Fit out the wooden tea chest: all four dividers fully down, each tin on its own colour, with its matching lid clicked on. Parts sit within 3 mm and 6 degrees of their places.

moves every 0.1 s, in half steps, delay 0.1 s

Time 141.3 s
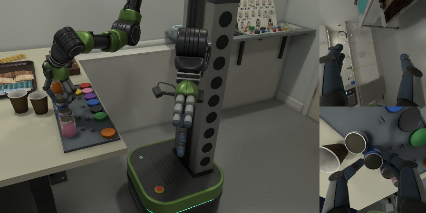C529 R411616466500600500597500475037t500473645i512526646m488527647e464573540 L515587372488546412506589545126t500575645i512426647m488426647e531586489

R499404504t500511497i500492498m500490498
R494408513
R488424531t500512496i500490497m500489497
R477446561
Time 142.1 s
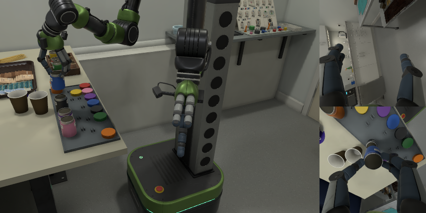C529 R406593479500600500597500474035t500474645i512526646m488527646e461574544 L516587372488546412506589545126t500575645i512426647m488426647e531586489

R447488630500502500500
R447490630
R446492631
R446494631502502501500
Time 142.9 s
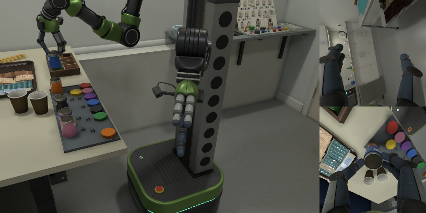C529 R387590524500600500596500472035t500474645i512526646m488527647e461581565 L515587373488546412506589545126t500575645i512426647m488426647e531586489

R446500631500502500500
R447502630
R447504630
R449504631502502501500
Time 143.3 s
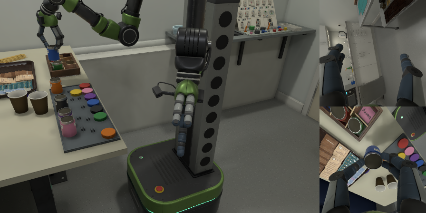C529 R378591547500600499596499471035t500474645i512526646m488527647e460582573 L515587373488546412506589545126t500575645i512426647m488426647e531586489

R449506631
R447508630502502501500
R449512628
R450514624500502500500
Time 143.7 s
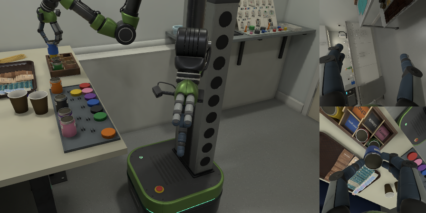C529 R369592569500600500595499470035t500474645i512526646m488527647e457582579 L515587373488546412506589545126t500575645i512426647m488426647e531586489

R453518616
R461526597500504503500
R471530574
R485530544
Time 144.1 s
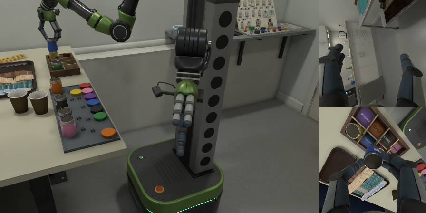C529 R360595590501600499595499469035t500474645i512526646m488526647e452581584 L515586373488546412506589545126t500575645i512426647m488426647e531586489

R495526519
hold
hold
hold
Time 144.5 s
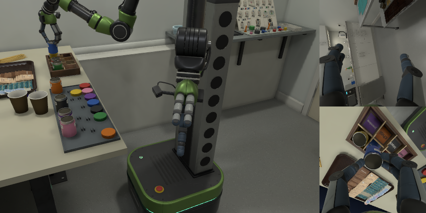C529 R358600595500600500595500468035t500474645i512526646m488526647e453581586 L515586373488546412506589545126t500575645i512426647m488426647e531586489

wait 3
R503498500
hold
hold
R504504498500500497500
R503512497502500494500m500486495
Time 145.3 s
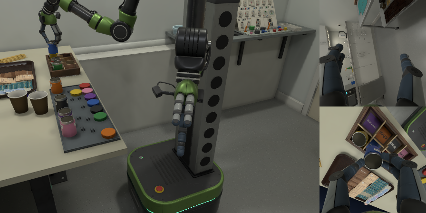C529 R358600595500600500595500468035t500474645i512526646m488526647e453581586 L515586373488546412506589545126t500575645i512426647m488426647e531586489

R503528497
R501542498
R503552500
R503556500
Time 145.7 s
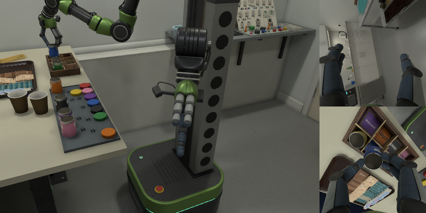C529 R358606595502600501595498468035t500473645i512525646m488526646e453581585 L515587373488546412506589545126t500575645i512426647m488426647e531586489

R503552500
R503546500
R502536501
R502528501
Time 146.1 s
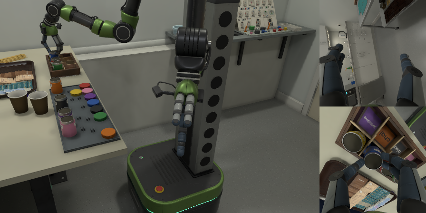C529 R358615595502600501595498468035t500473645i512525646m488526646e456582585 L515586373488546412506589545126t500575645i512426647m488426647e531586489

R502520501
R502512501
R503506500
hold
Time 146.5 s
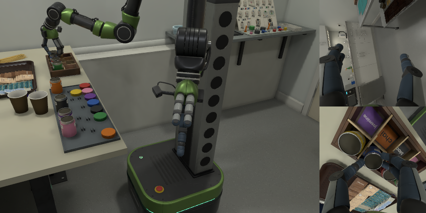C529 R358618595502600501595498468035t500473645i512525646m488526646e457583585 L515586373488546412506589545126t500575645i512426647m488426647e531586489

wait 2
Rt500511497i500491498m500490497
Rt500504499i500497499m500496499
R502500501t500499500i500501500m500501500
Rt500498500i500502500m500502500
Rt500497500i500503500m500503500
Rt500496500i500504500m500504500
Rt500494500i500506500m500505500
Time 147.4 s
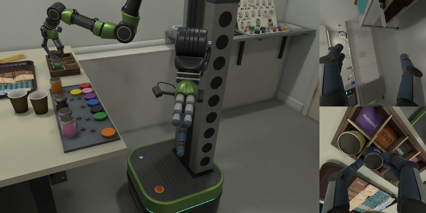C529 R358618595502600501595498468040t500471645i512528646m488529646e458583585 L515587373488546412506589545126t500575645i512426647m488426647e531586489

Rm500503500
Rt500498500
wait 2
R502498501
R502496501
R502490501
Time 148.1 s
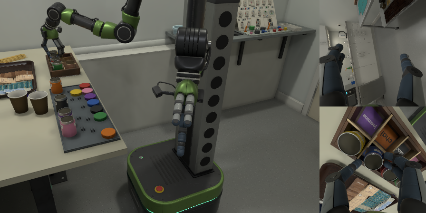C529 R358619595502600501595498468050t500466645i512533646m488533646e458583585 L515586373488546412506589545126t500575645i512426647m488426647e531586489

R502480501
R502462501
R503446497
R509442482
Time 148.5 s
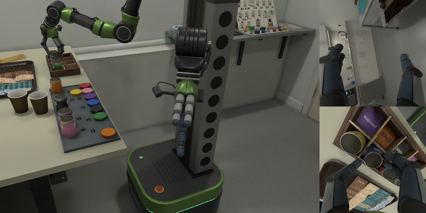C529 R358616595502600501595498468050t500466645i512533646m488533646e457582585 L515586373488546412506589545126t500575645i512426647m488426647e531586489

R518448461
R531460433500498500500
R541470410500496500500
R548478392
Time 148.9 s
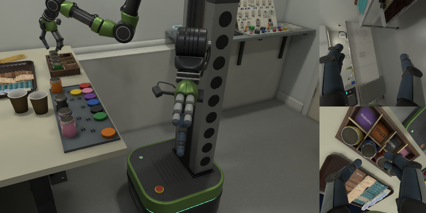C529 R361607589502600501595498468050t500466645i512533646m488533646e457582584 L515586373488546412506589545126t500575645i512426647m488426647e531586489

R551484385498496499500
R552486380498496499500
R555490380498496499500
R555490380500496500500
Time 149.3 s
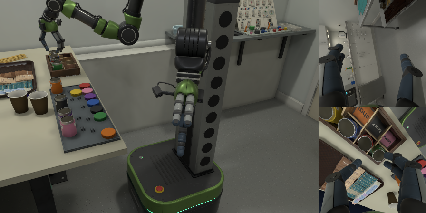C529 R369604570502600501596498471050t500466645i512533646m488533646e462583579 L515587373488546412506589545126t500575645i512426647m488426647e531586489

R555492380499496502500
R555494380
R555496380498496499500
R554496379498496499500
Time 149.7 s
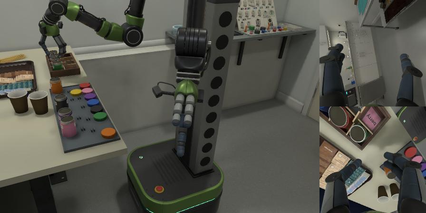C529 R378602548501600501596499473050t500466645i512533646m488533646e465584575 L515587373488546412506589545126t500575645i512426647m488426647e531586489

R554496379498496499500
R554498379497496500500
R554498379497496500500
R555498380500496500500
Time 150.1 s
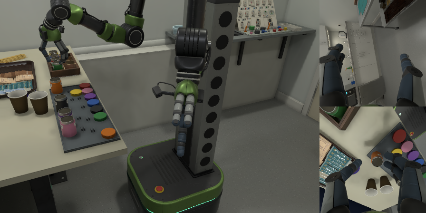C529 R387602527501600501597499475050t500466645i512533646m488533646e465583570 L515587373488546412506589545126t500575645i512426647m488426647e531586489

R554498382500496500500
R555500380500496500500
R552500380497496500500
R555502380498496499500
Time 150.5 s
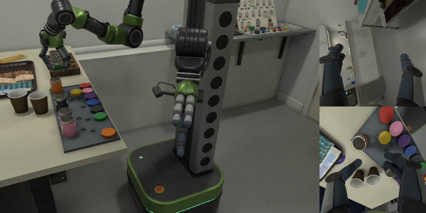C529 R396602505501600501597499477050t500466645i512533646m488533646e464581561 L515587373488546412506589545126t500575645i512426647m488426647e531586489

R552502380497496500500
R554502379497496500500
R554504382499496502500
R555506380500494500500
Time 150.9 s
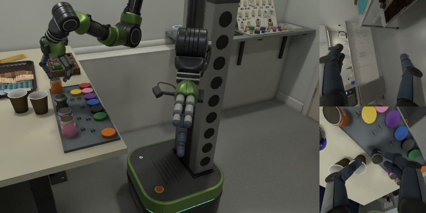C529 R405603484501600500598500480050t500466645i512533646m488533646e464577550 L516587372488546412506589545126t500575645i512426647m488426647e531586489

R554506382
R554508382498496499500
R553510383497496500500
R552514388497496500500
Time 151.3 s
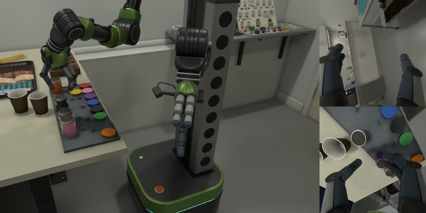C529 R415604463501600501598500482050t500466645i512533646m488533646e464571536 L516587372488546412506589545126t500575645i512426647m488426647e531586489

R547516397497496500500
R539522416
R529528438
R518528465
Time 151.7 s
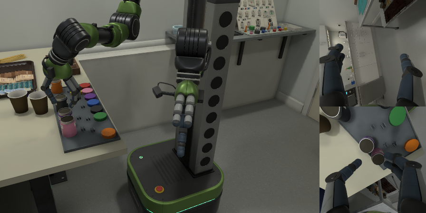C529 R423607444500600501599500484050t500466645i512533646m488533646e465561523 L516587372488546412506589545126t500575645i512426647m488426647e531586489

R508524486
R503514500
hold
hold
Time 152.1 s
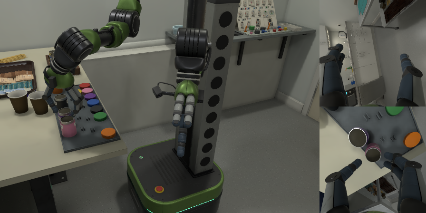C529 R425612439500600500599500485050t500466645i512533646m488533646e466558519 L516587372488546412506589545126t500575645i512426647m488426647e531586489

R500498503500498500500
hold
hold
R500504503
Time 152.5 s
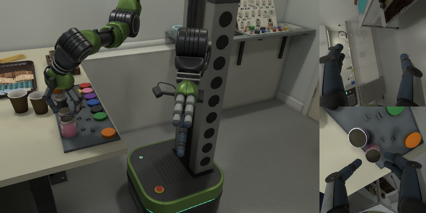C529 R425612439501600500599500485050t500466645i512533646m488533646e466558520 L516587372488546412506589545126t500575645i512426647m488426647e531586489

R502510504
R501520506
R502526504
R502528504
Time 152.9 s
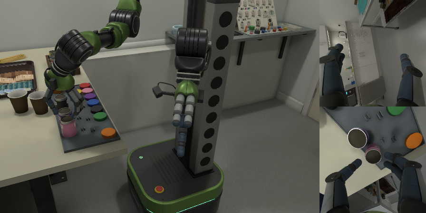C529 R425614439501600500599499485050t500466645i512533646m488533646e466559520 L516587372488546412506589545126t500575645i512426647m488426647e531586489

R502526504
R500520503
R500514503
hold
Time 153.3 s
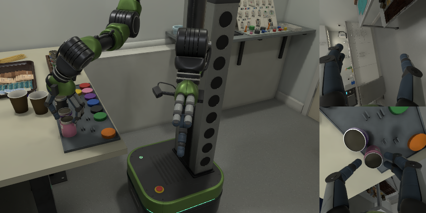C529 R425619439501600500599499485050t500466645i512533646m488533646e466559520 L516587372488546412506589545126t500575645i512426647m488426647e531586489

hold
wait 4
R499498504
hold
hold
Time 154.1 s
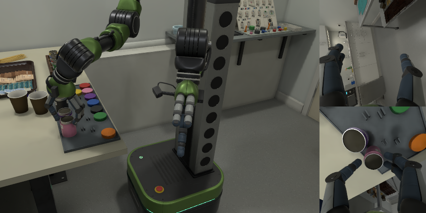C529 R425619439501600500599500485050t500466645i512533646m488533646e466559520 L516587372488546412506589545126t500575645i512426647m488426647e531586489

hold
Rt500503500i500496500m500496500
Rt500511500i500489500m500489500
Rt500503500i500498500m500498500
Rt500501500i500499500m500499500
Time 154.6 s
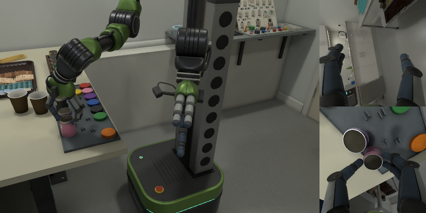C529 R425619440501600500599500485039t500471645i512527646m488528646e466559520 L516587372488546412506589545126t500575645i512426647m488426647e531586489

Rt500498500i500496500
Ri500496500
Ri500496500
Rt500503500i500499500m500498500
R502496501t500506499i500497499m500496499
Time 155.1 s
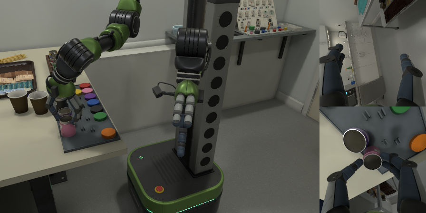C529 R425619440501600500599500485040t500469645i512525647m488528646e466559520 L516587372488546412506589545126t500575645i512426647m488426647e531586489

R502490501t500506499
R503478503i500496499m500496499
R500456503t500506499i500495499
R500436503t500507499i500494499m500495500
R500414503m500494499
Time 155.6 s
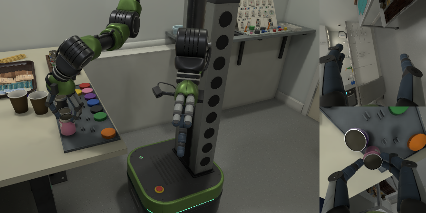C529 R425616440501600500599500486037t500471645i512525646m488527646e466559520 L515587372488546412506589545126t500575645i512426647m488426647e531586489

R499402504t500508498i500492498m500493499
R497408516t500509498i500491498m500492498
R492424532t500510497m500492498
R483448563t500511497i500490498m500491498
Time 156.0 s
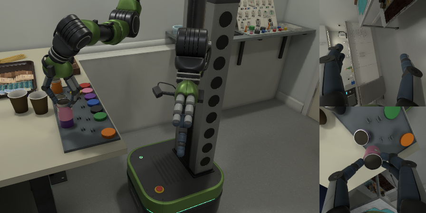C529 R424601440500600500599500485036t500472645i512525646m488526646e465559520 L516587372488546412506589545126t500575645i512426647m488426647e531586489

R473462591
R466474616t500513497i500489497m500490498
R462480631
R461484635t500514496i500488496m500488497
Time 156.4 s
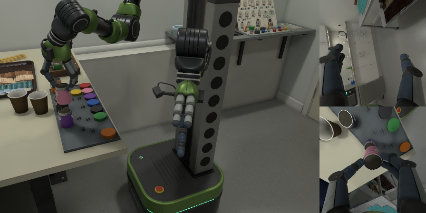C529 R420593453500600500599499485036t500472645i512524647m488526646e465566528 L516587372488546412506589545126t500575645i512426647m488426647e531586489

R462488636
R461490635t500515495i500487496m500487496
R461492635
R460494637
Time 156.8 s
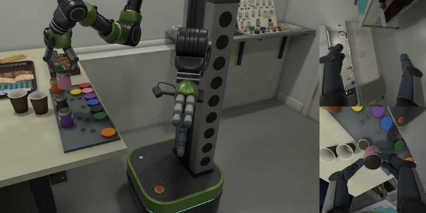C529 R414591477501600499599499485035t500473645i512524646m488526646e464575544 L516587372488546412506589545126t500575645i512426647m488426647e531586489

R460496637
R460498637
R460498637
R461500635
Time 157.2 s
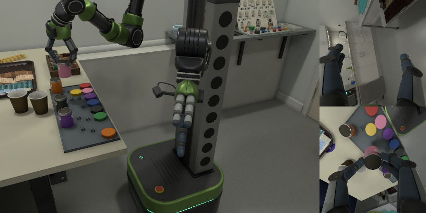C529 R407590500501600500599499485035t500473645i512524646m488526646e466581558 L516587372488546412506589545126t500575645i512426647m488426647e531586489

R461500635
R462502636
R461502635
R461504635
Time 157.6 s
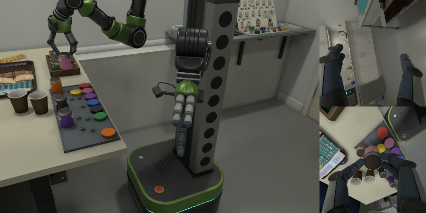C529 R400591524501600500599499485035t500473645i512524646m488526646e469584570 L515587373488546412506589545126t500575645i512426647m488426647e531586489

R461506635
R461510635
R461512635
R463516629
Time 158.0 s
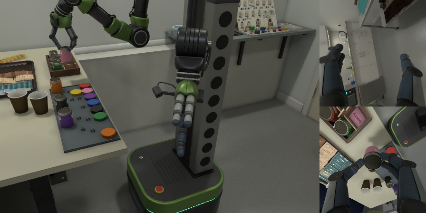C529 R393592547501600500599499486035t500473645i512524646m488526646e472585578 L515587373488546412506589545126t500575645i512426647m488426647e531586489

R466520622
R473526601
R479530578
R488530547
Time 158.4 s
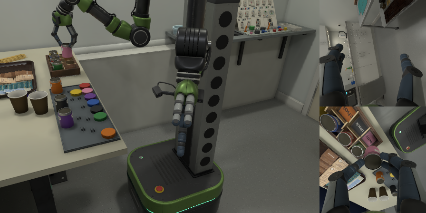C529 R386595569501600500599499485035t500473645i512524646m488526646e474586582 L515587373488546412506589545126t500575645i512426647m488426647e531586489

R495526522
R501516506
hold
R501500498499500502500
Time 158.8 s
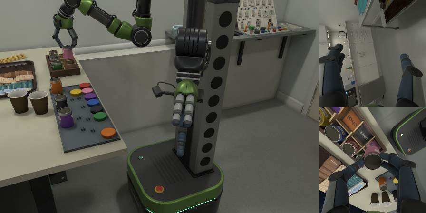C529 R385600574501600500599499485035t500473645i512524646m488526646e476586583 L515587373488546412506589545126t500575645i512426647m488426647e531586489

hold
hold
R503504503500500497500
R503512503501500496500
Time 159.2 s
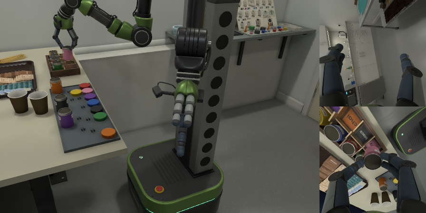C529 R385601574500600500599500485035t500473645i512524646m488526646e477586583 L515587373488546412506589545126t500575645i512426647m488426647e531586489

R503526503501500496500
R502540501500500497500
R502552501
R503558503
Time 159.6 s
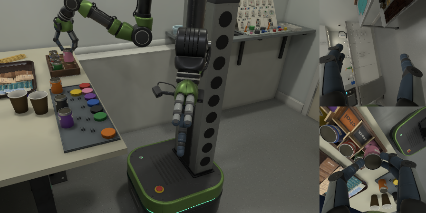C529 R385604574503600500599497486035t500473645i512524646m488526646e478586583 L515587373488546412506589545126t500575645i512426647m488426647e531586489

R503554503
R502546501
R503536500
R503530500
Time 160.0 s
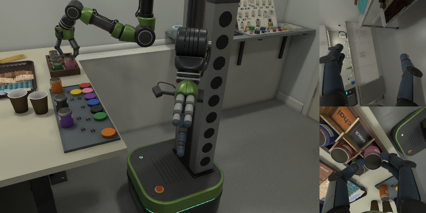C529 R385614574503600500599497485035t500473645i512524646m488526646e481586584 L515587373488546412506589545126t500575645i512426647m488426647e531586489

R502520501
R502512501
R502506501
hold
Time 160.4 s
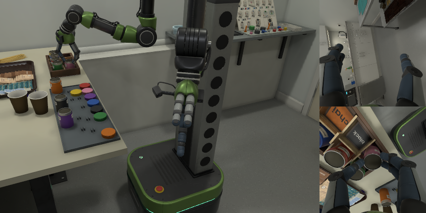C529 R385618574503600500599497486035t500473645i512524646m488526646e483586584 L515587373488546412506589545126t500575645i512426647m488426647e531586489

hold
Rt500511497i500490497m500490497
Rt500504499i500497499m500497499
R502500501t500499500i500501500m500501500
Rt500498500i500502500m500502500
Rt500497500i500503500m500503500
Rt500496500i500504500m500504500
Rt500494500i500508500m500505500
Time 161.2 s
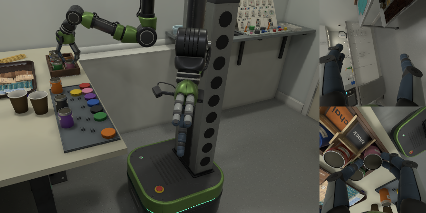C529 R385619574503600500599497486041t500469645i512527646m488529646e483586584 L515587373488546412506589545126t500575645i512426647m488426647e531586489

Rt500496501i500506500
Rt500499501
hold
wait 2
R500496500
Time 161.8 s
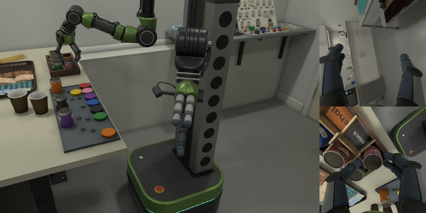C529 R385619574503600500599497486050t500466645i512533646m488533646e483586584 L515587373488546412506589545126t500575645i512426647m488426647e531586489

R500488500
R502478501
R502460501
R503446497
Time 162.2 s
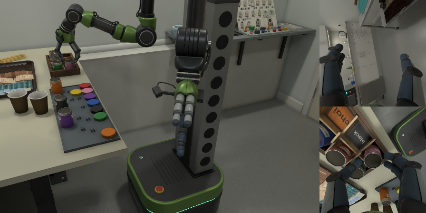C529 R385616574503600500599497486050t500466646i512533646m488533646e482586584 L515587373488546412506589545126t500575645i512426647m488426647e531586489

R506442479500502500500
R514448457500504500500
R523460426500506500500
R529468403500508500500
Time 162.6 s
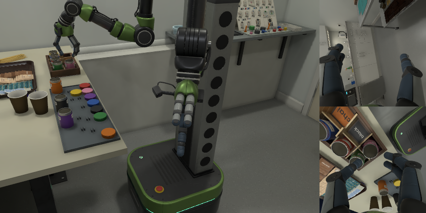C529 R386607570503600500599497484050t500466646i512533646m488533646e480586583 L515587373488546412506589545126t500575645i512426647m488426647e531586489

R534478384500510500500
R536482375500512500500
R537488371500512500500
R537490371500510500500
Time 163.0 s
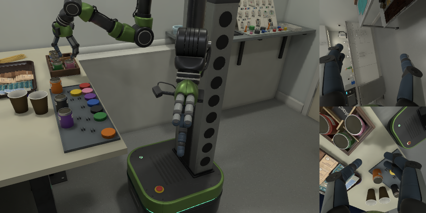C529 R392603550502600500598498478050t500466646i512533646m488533646e477586581 L515587373488546412506589545126t500575645i512426647m488426647e531586489

R537492371499510502500
R539492372499510502500
R540496370499510502500
R540496370500510500500
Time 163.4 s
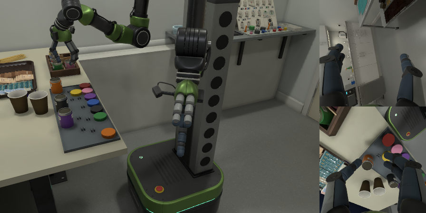C529 R398602527501600500596499472050t500466646i512533646m488533646e472585574 L515587373488546412506589545126t500575645i512426647m488426647e531586489

R538498369498510499500
R537500371498510499500
R539502372498510499500
R539502372499510502500
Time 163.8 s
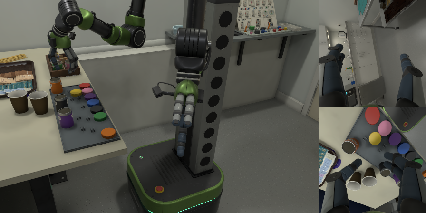C529 R404602504501600500594499466050t500466646i512533646m488533646e467582563 L515587372488546412506589545126t500575645i512426647m488426647e531586489

R539504372499510502500
R537506374499512502500
R537508374500512500500
R537510374500510500500
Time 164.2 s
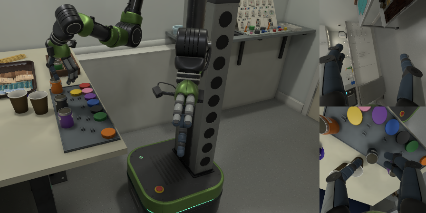C529 R411603481500600500592500460050t500466646i512533646m488533646e464577548 L516587372488546412506589545126t500575645i512426647m488426647e531586489

R536514378499510502500
R534518387497508500500
R529526410497508500500
R521530435497506500500
